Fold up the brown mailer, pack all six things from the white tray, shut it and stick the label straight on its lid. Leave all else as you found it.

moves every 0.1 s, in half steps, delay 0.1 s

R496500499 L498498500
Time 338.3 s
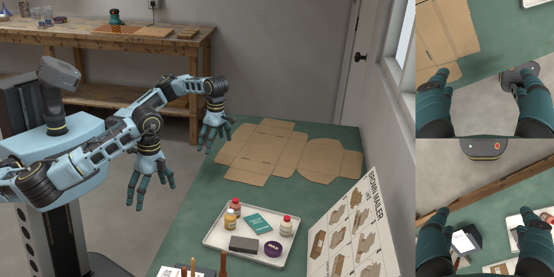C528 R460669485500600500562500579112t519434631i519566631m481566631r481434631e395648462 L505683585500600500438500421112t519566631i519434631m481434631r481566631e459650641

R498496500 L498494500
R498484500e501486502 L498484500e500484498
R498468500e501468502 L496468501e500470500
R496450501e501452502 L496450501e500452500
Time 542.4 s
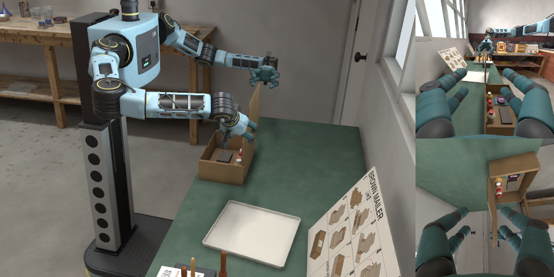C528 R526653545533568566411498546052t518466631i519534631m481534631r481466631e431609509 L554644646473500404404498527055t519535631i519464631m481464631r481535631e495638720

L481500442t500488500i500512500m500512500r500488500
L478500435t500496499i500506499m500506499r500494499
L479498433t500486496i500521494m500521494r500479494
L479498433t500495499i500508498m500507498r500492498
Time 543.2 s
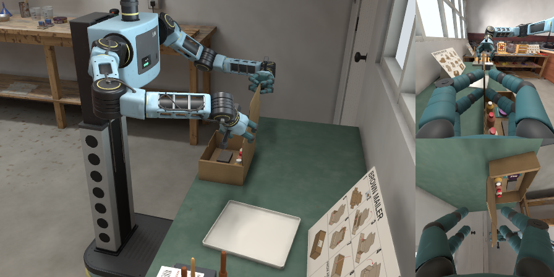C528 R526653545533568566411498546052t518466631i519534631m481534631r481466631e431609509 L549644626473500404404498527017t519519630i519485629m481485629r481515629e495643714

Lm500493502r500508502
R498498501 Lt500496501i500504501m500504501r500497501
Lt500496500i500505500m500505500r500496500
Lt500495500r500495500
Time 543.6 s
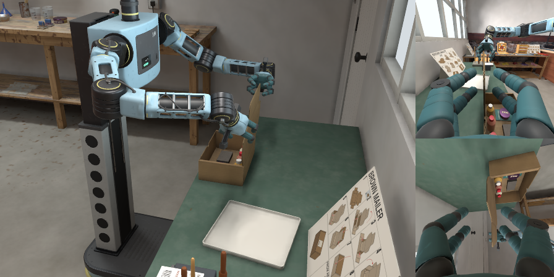C528 R526653545533568566411498546052t518466631i519534631m481534631r481466631e431609509 L548644625473500404404498527021t519519631i519482631m481482631r481519631e495643714

Lt500495500i500506500m500506500r500495500
Lt500495500i500505500m500505500r500495500
Lt500495500i500505500m500505500r500495500
Lt500495500i500506500m500506500r500495500
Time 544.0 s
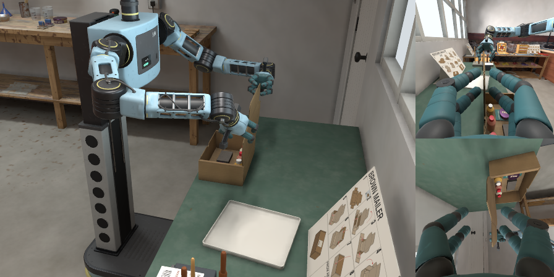C528 R526653545533568566411498546052t518466631i519534631m481534631r481466631e431609509 L548644625473500404404498527010t519513631i519487631m481487631r481514631e495643714

Lt500495500i500505500m500505500r500495500
Lt500495500i500505500m500505500r500495500
Lt500495500i500506500m500506500r500495500
Lt500497500i500502500r500495500
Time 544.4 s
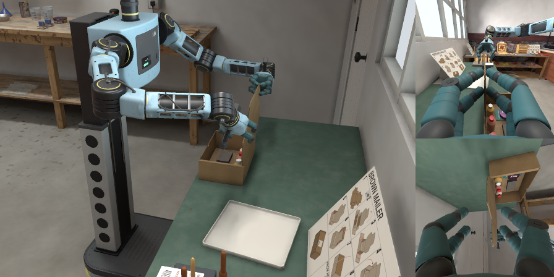C528 R526653545533568566411498546052t518466631i519534631m481534631r481466631e431609509 L548644625473500404404498527000t519508631i519492632m481492632r481509631e495643714

Lt500490495i500517491m500516492r500484492
Lt500479487i500532478m500531478r500469479
Lt500472479i500541464m500540464r500460465
Lt500473481i500540466m500539466r500461467
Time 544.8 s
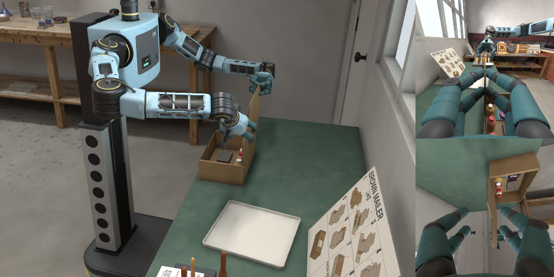C528 R526653545533568566411498546052t518466631i519534631m481534631r481466631e431609509 L548644625473500404404498527000t519506630i519494631m481495631r481507631e495643714

Li500539466
hold
hold
hold
L499500504
L501500504
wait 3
L486502507492500471500
L473504510484500445500
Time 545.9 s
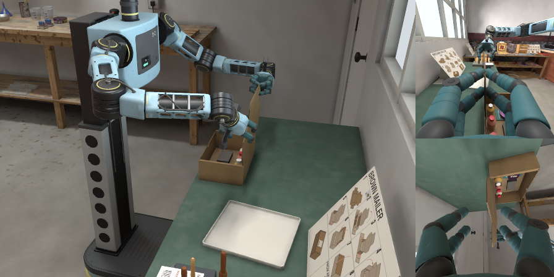C528 R526653545533568566411498546052t518466631i519534631m481534631r481466631e431609509 L548644625473500404404498527000t519506630i519494631m481495631r481507631e495643714

L464508514477500423500
L459514515475500412500
L462520514474500408500t500475483r500461467e466524513
L464526514474500408500
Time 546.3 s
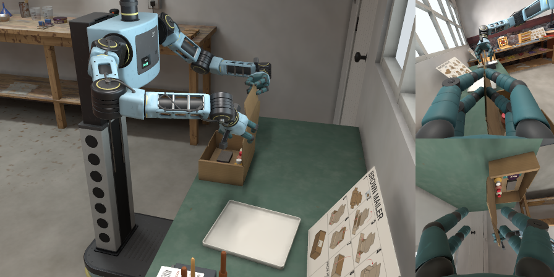C528 R525653545533568566411498546052t518466631i519534631m481534631r481466631e431609509 L543645626474500403411538524000t519506630i519494631m481495630r481507631e489647716

L468530513474500408500
L473536512474502408500
L477538511475502406500
L479542510475500406500
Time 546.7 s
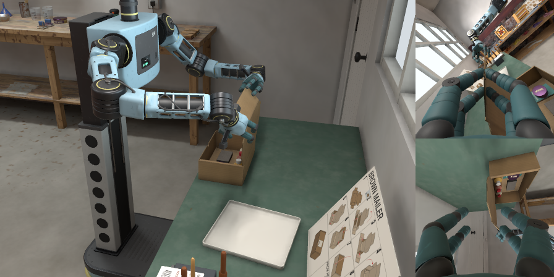C528 R525653545533568566411498546052t518466631i519534631m481534631r481466631e431609509 L538649627474500403440579516000t519506630i519494631m481495631r481507631e484651717

L484544508476500408500
L488546507476500408500
L495546505476500408500e488518481
L499546504476500408500e493514478
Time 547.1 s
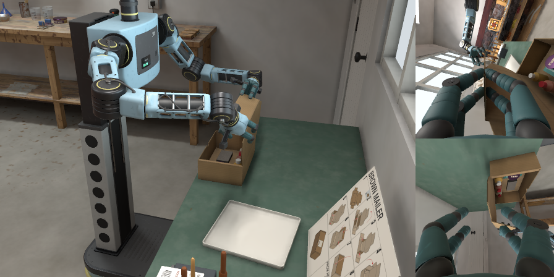C528 R525653545533568566411498546052t518466631i519534631m481534631r481466631e431609509 L535656628474500404486599504000t519506630i519494631m481495631r481507631e480655714

L503546503476500408500e498512475
L506542501477500413500
L506532501482500434500
hold
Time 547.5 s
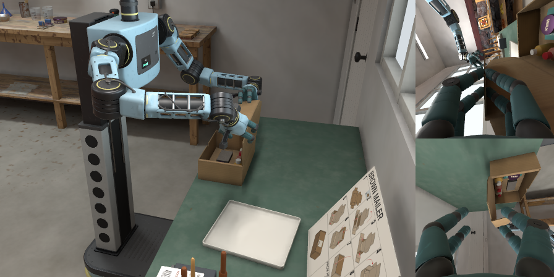C528 R526653545533568566411498546052t518466631i519534631m481534631r481466631e431609509 L536662628473500404533594490000t519506630i519494631m481495631r481507631e480657710

hold
L500500502500500498500
L497490503508500520500
L493480504512500544500t500481489i500532477m500531477r500468477
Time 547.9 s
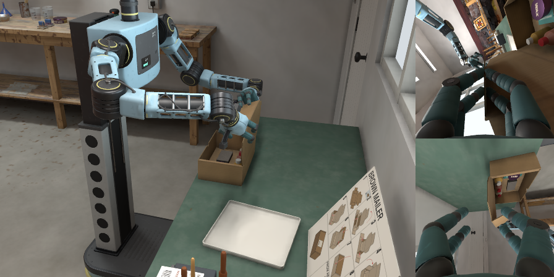C528 R525653545533568566411498546052t518466631i519534631m481534631r481466631e431609509 L536664628473500404543589488000t519506630i519494631m481495631r481507631e480657709

L493472504517498557500t500493497i500512494m500512494r500488494
L493470504518498564500t500501500i500499500m500499500r500501500
L493472504516500561500t500503500i500497500m500497500r500503500
L495474503513500557500t500500499i500500499m500500499r500501500
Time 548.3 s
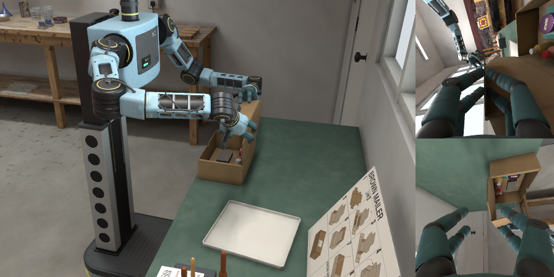C528 R526653545533568566411498546052t518466631i519534631m481534631r481466631e431609509 L536660628474501403516599496000t519508630i519492631m481493631r481508631e480656712

L498476501513500550500t500502499i500499499m500499499r500502499
L500478502512500546500t500506500i500494499m500494499r500506500e511486515
L500482502510500537500t500509501i500491500m500490500r500507500
L500484502507500530500i500491500m500490500r500507501
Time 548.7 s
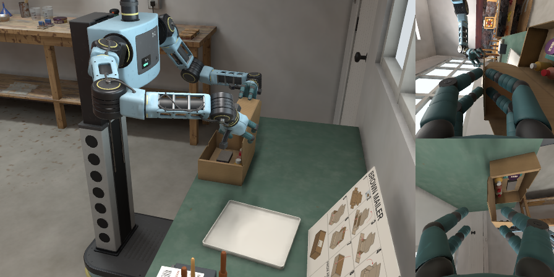C528 R526653545533568566411498546052t518466631i519534631m481534631r481466631e431609509 L535656628474500403488599503008t519511630i519487631m481488631r481512631e481654715

L500488502505500522500t500506501i500490500m500492500r500507500
L500488500506500520500t500507501i500490499m500494500r500507500
L500490500504500519500
L500490500504500519500t500506500i500496500m500495500r500506500
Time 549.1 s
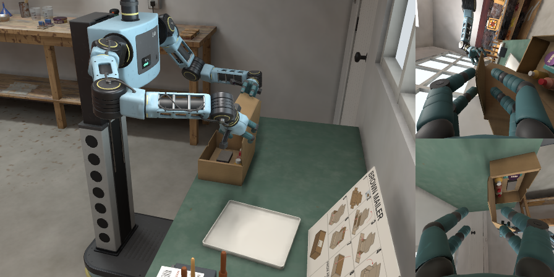C528 R526653545533568566411498546052t518466631i519534631m481534631r481466631e431609509 L536654628474500403475597507029t519520631i519475631m481479631r481520631e481653716

L500490500504500517500t500504500i500500501
L500490500506500518500t500505500i500499501m500495500r500506500
L500490500506500518500m500496500
L500492502504500517500i500499500
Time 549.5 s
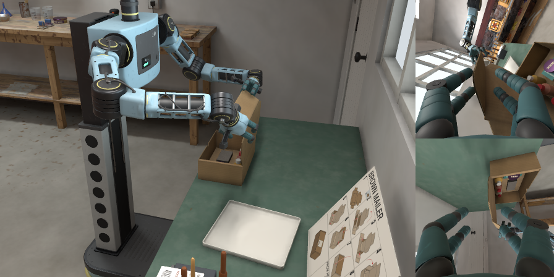C528 R526653545533568566411498546052t518466631i519534631m481534631r481466631e431609509 L536653628474500404466593509037t519526631i519473631m481474631r481526631e482653716

L500494502503500513500
hold
hold
hold
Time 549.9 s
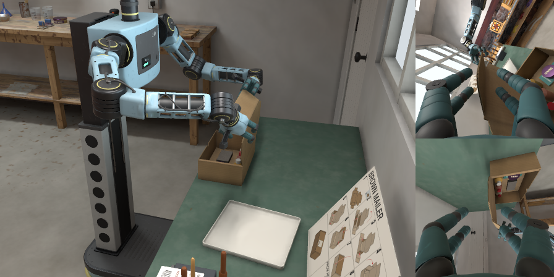C528 R526653545533568566411498546052t518466631i519534631m481534631r481466631e431609509 L536652628474500403459591511039t519527631i519472631m481472631r481528631e482652716

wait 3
L498498500
hold
hold
L507498539t500504500i500496500m500496500r500503500
L519498576t500505500i500495500m500495500r500505500
L531500606t500505500
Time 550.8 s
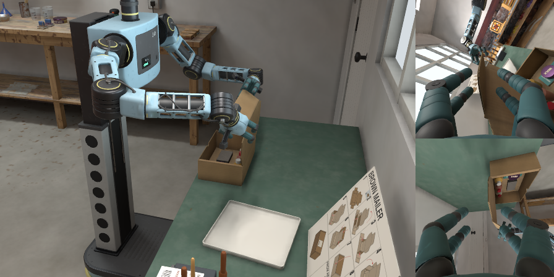C528 R526653545533568566411498546052t518466631i519534631m481534631r481466631e431609509 L538652632474500403459591511044t519530631i519470631m481470631r481530631e482652718

L535500613499502494500
L535498596501510467500
L532498575504520439500e549462503
L530496556507528417500
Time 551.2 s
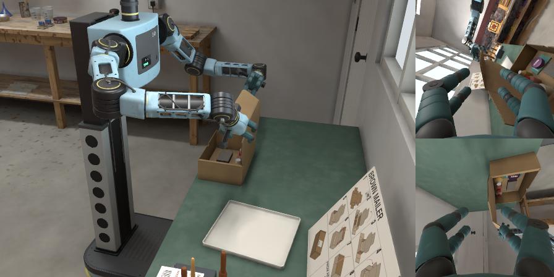C528 R526653545533568565411498546052t518466631i519534631m481534631r481466631e431609509 L543652648470504405472595513049t519533631i519468631m481468631r481532631e485648721

L532496549510532406500
L531494544509532401500
L531496542509532399500t500501500i500498500m500498500r500502500
L529496534509532399500
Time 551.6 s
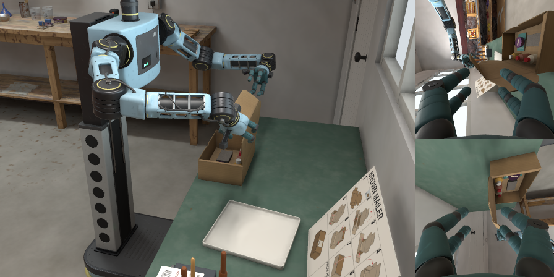C528 R526653545533568566411498546052t518466631i519534631m481534631r481466631e431609509 L548653655463526411525595517050t519533631i519467631m481467631r481533631e493641720

L528496523509532399500
L522496511511532402500t500501500
L518496502509530401500
L515496495509530401500e495486521
